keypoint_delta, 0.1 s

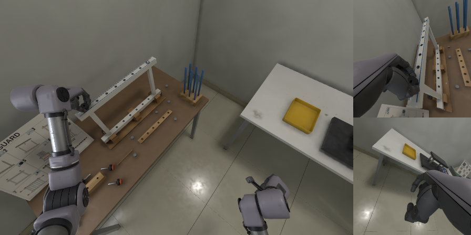R 366 718 76, 0 100 0, 85 0 52, 17, tips 15 24 109, 23 69 110, 5 44 74, -11 40 66, -27 37 60. L -396 560 380, 0 100 0, -10 0 -100, 23, tips 16 -28 124, 22 -65 125, 5 -67 125, -12 -43 55, -28 -40 51. Base. Head -6 60. Camera 923, 0 87 50, 100 0 0

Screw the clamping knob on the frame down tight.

R499500500497500498505500503t500500500i500499500m500500500r500500500l500500500 L496499499491500519514500481t501472490i499515495m500515494r500501500l500501500 B500500500
